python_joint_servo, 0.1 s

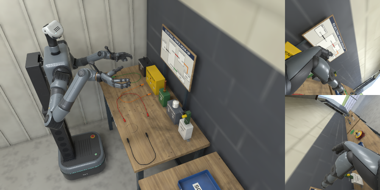R joints -27 63 69 138 -142 67 -35, 441 -463 1461, 99 6 14, 8 -98 -16, 96, tips 17 -13 122, 29 106 124, 6 107 125, -18 107 121. L joints 5 28 -16 127 72 -25 58, 542 35 1236, 5 -99 15, -100 -6 -8, 96, tips 17 13 122, 29 -106 123, 6 -107 125, -13 -40 67. Torso joints 782. Base. Camera 244 -1484 2246, 21 71 -68, 96 -29 -1
right.servo_j([-0.473, 1.103, 1.205, 2.410, -2.482, 1.177, -0.617])
right.gripper.move(0.096)
right.move_thumb(0.017, -0.013, 0.122)
right.move_index(0.029, 0.106, 0.124)
right.move_middle(0.006, 0.107, 0.125)
right.move_ring(-0.018, 0.107, 0.121)
left.servo_j([0.083, 0.482, -0.274, 2.222, 1.249, -0.429, 1.013])
left.gripper.move(0.096)
left.move_thumb(0.017, 0.013, 0.122)
left.move_index(0.029, -0.106, 0.123)
left.move_middle(0.006, -0.107, 0.125)
left.move_ring(-0.013, -0.040, 0.067)
torso.move(0.782)
base.move(0.000, 0.000, 0.000)

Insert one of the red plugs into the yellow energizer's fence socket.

right.servo_j([-0.474, 1.101, 1.208, 2.411, -2.480, 1.176, -0.619])
left.servo_j([0.081, 0.482, -0.274, 2.224, 1.247, -0.429, 1.014])
base.move(0.000, 0.000, -0.121)
